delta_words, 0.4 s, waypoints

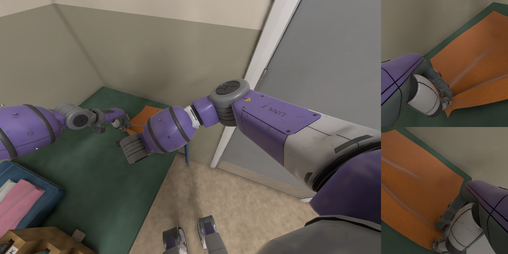R -126 524 266, 1 100 2, 39 -2 92, 14, tips 14 20 125, 21 50 125, 4 47 126, -13 47 122. L -311 497 349, 0 100 2, -39 2 -92, 0, tips 16 -44 122, 23 -56 125, 4 -53 124, -12 -50 122. Base. Head -15 55. Camera 540, 0 82 58, 100 0 0

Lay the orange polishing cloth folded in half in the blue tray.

R right 1 down 2 away 2 tipaway 0 close 14t503529493i499488495m501494497r500500500 L right 0t501485493i498514494m501503499r500499500 B500500500 E501500
